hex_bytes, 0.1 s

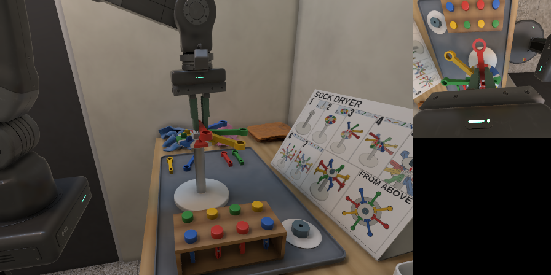R -20 153 484, 0 100 1, -98 0 -22, 11. Base. Camera 396, -1 36 93, 100 4 0

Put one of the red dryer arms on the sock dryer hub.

8157FE843807802823FFF800800800
